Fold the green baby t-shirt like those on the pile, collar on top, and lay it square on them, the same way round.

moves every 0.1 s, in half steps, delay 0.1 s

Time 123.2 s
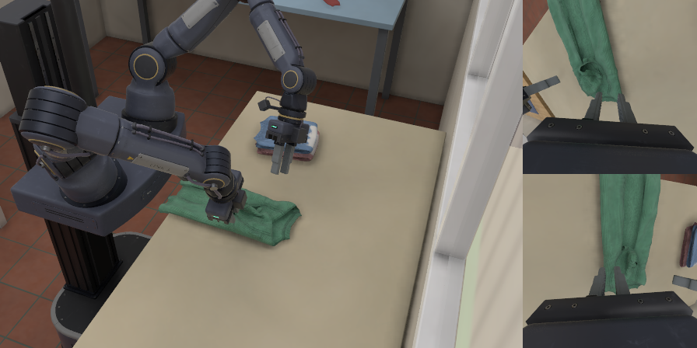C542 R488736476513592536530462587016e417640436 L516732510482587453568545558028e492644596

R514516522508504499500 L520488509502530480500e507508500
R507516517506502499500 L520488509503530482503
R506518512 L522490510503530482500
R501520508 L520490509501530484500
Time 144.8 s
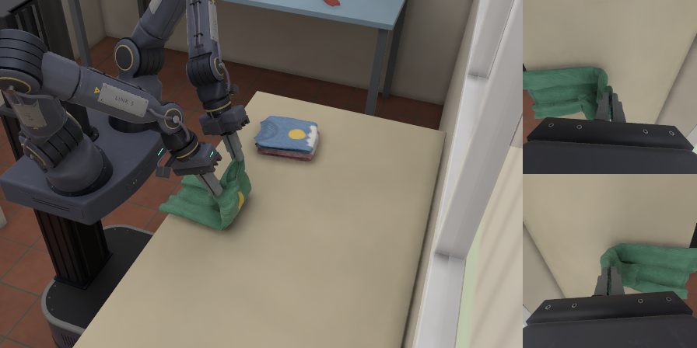C542 R479727485545589496418544537004e396627460 L491723511533589469582456463004e463628594

R522498479 L522500479e516514484 B485506500
R522498479 L523498477e514514483 B485506500
R525498478 L525498478 B484506500
R527498480 L525498478 B484506500
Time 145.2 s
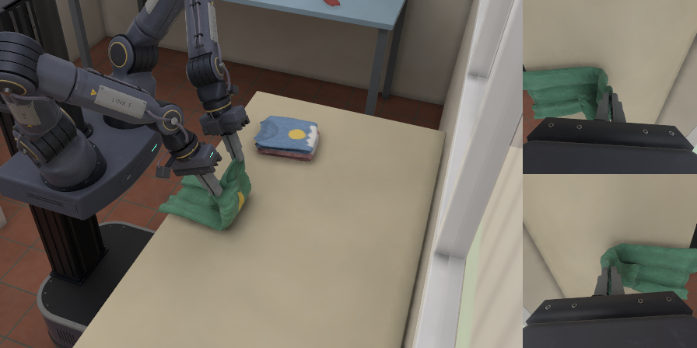C542 R479727485545589496418544537004e393629462 L491723510533589469582456463004e461631596

R525498478 L525498478 B484506500
R525498478 L527498480 B484506500
R526498477 L525500478 B483507500
R525498478 L525498478 B483507500
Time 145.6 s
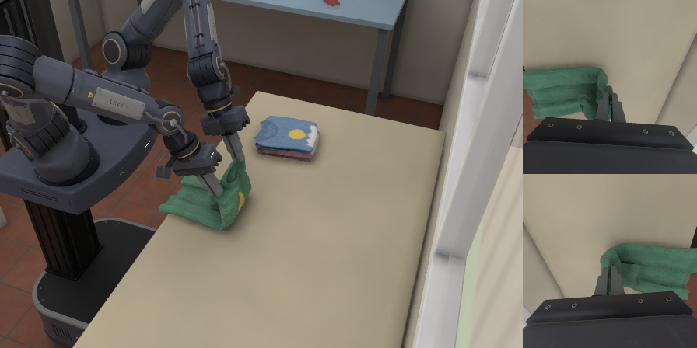C542 R479727485545589496418544537004e391632464 L491723510533589469582456463004e459634597

R525498478 L525498478 B483507500
R526498477 L525498478 B484506500
R527498475 L526498477 B484506500
R525498478 L526498477 B484506500
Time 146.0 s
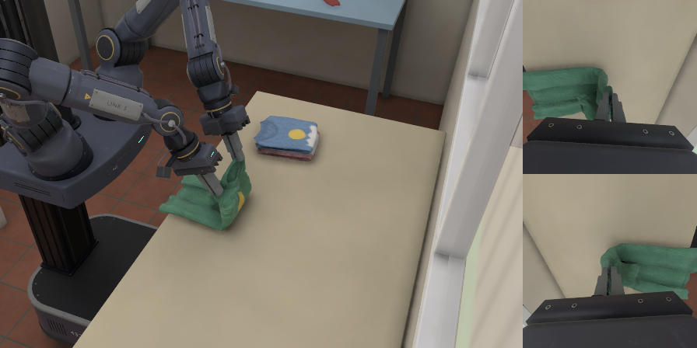C542 R479727485545589496418544537004e388635467 L491723511533589469582456463004e456637598

R524498480 L525498478 B483506500
R524498480 L524498480 B484506500
R524498480 L524498480 B485506500
R524498480 L524498480 B485506500
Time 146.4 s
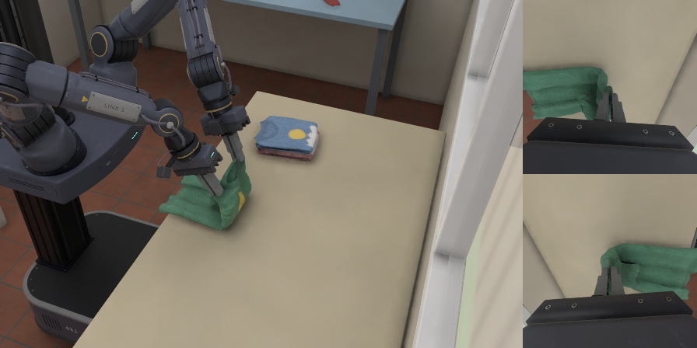C542 R479727484545589496418544537004e385638469 L491723510534589469582456463004e454641599

R524498480 L523498482 B485506500
R520498482 L520498482 B486506500
R521498481 L521498481 B486505500
R520498482 L521498483 B487505500
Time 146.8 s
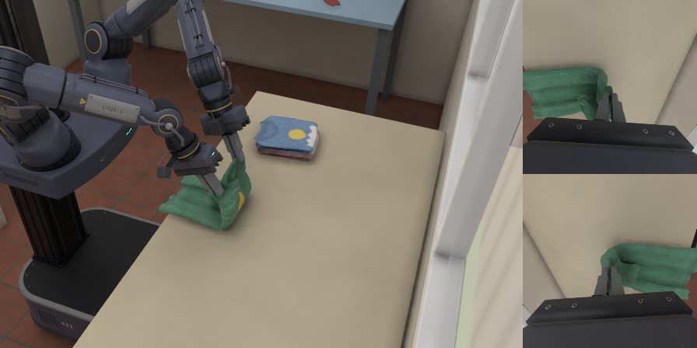C542 R479727485545589496418544537004e383641472 L491723510533589469582456463004e451644600

R519498484 L518498485 B488505500
R518498485 L518500485 B489505500
R516498487 L516498487 B489504500
R514496488 L514496488 B490504500
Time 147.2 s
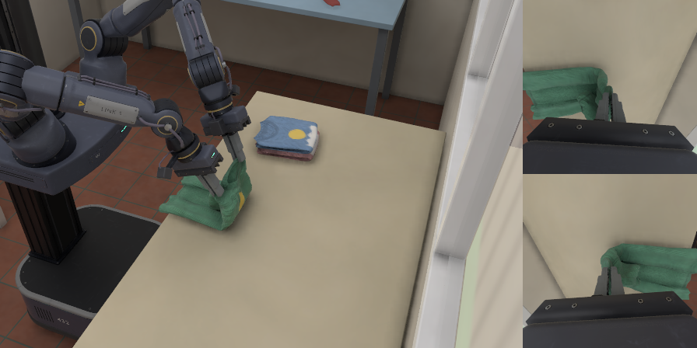C542 R479727484545589496418544537004e382644474 L491723510533589469582456463004e449648600

R514498488 L514498488 B490504500
R514498490 L514498490 B491503500
R513498492 L513498492 B492503500
R510498492 L510498492 B493503500
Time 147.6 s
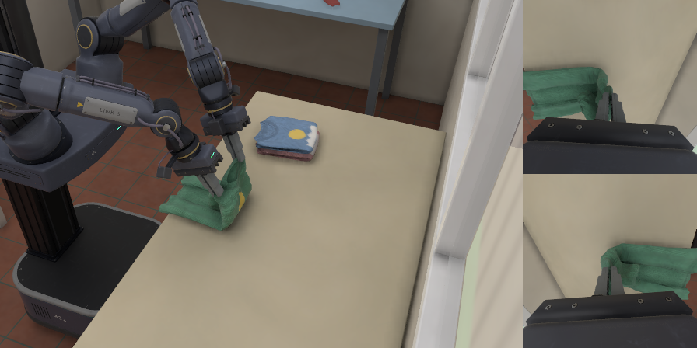C542 R479727485545589496418544537004e380646476 L491723510533589469582456463004e446650600

R507498493 L507500493 B494502500
R506498495 L508498496 B495502500
R505498496 L505498496 B496502500
R504498498 L504498498 B497501500
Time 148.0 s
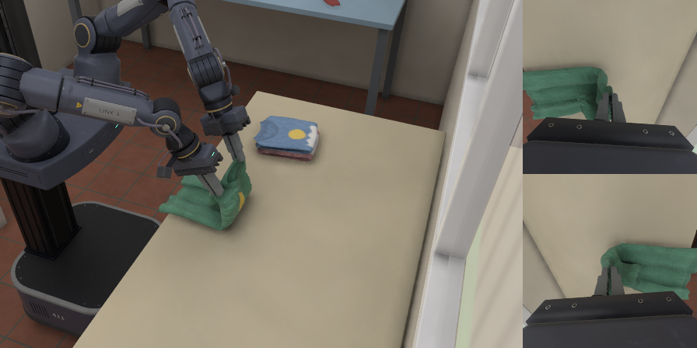C542 R479727484545589496418544537004e380647477 L491723510533589469582456463004e445652600

hold
R501498498 L500498500 B499500500
hold
hold
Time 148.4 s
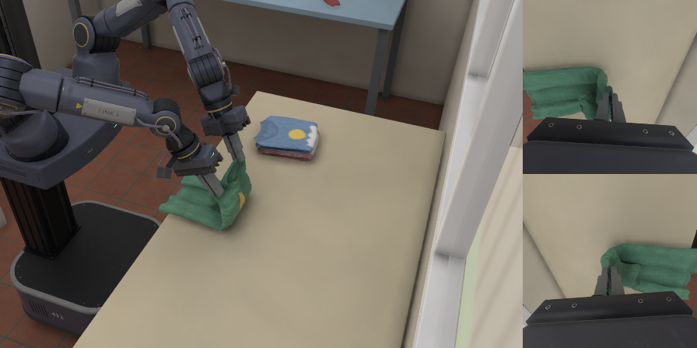C542 R479727484546589496418544537004e379648478 L491723510534589469582456463004e444653600

R498498503
hold
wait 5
R479498512497500493500 L476498513496500495500
R459496520495500489500 L454498524495500489500
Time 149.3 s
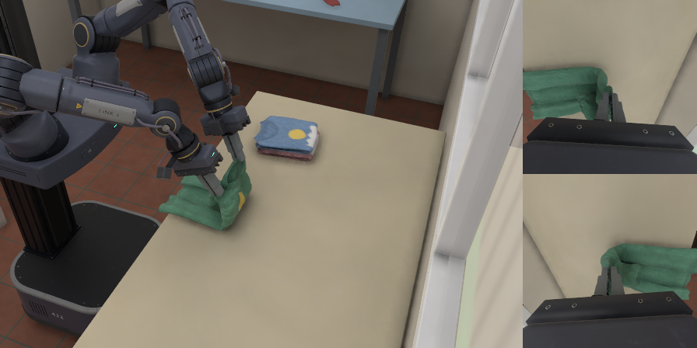C542 R479727484546589496418544537004e379648478 L491723510534589469582456463004e444653600

R450496523495498487500 L446496528493500485500
R456500521495498487500 L452500523495500487500
R462506520495500487500 L457506519494500488500
R465508519494500488500 L459510520494500488500
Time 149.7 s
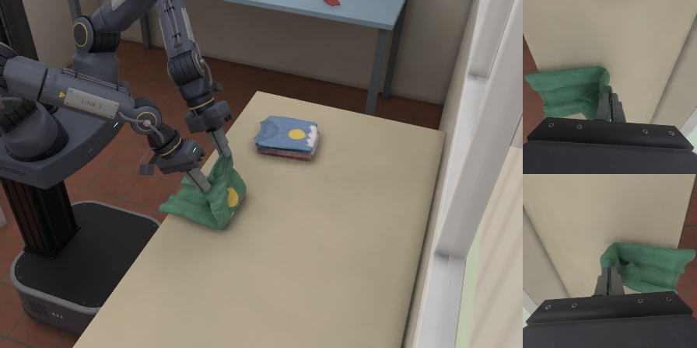C542 R471727488553584493422552535004e371640481 L482723515541584465578447465004e438643605

R465508519494500488500 L459512520494500488500
R466510518495500489500 L459512520495500489500
R465512515496498488500 L462514520494500488500
R468514514496498488500 L466516518494500488500
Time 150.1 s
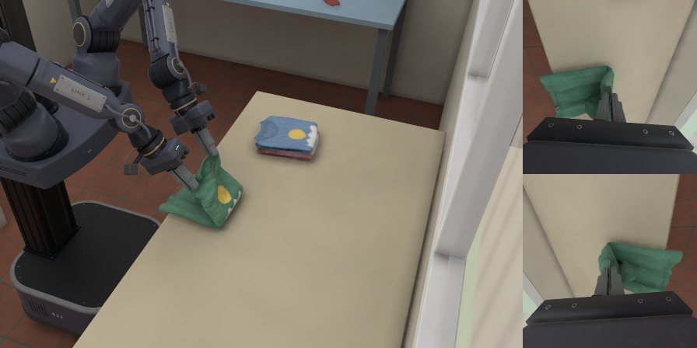C542 R463729492561579490427560532004e368634487 L473726519548579462573440468004e431636605

R468518514495500489500 L467518516494500488500
R472518515494500488500 L470520515494500488500
R476518513495500487500 L471524514495500487500
R480516511495500487500 L474524513495500489500
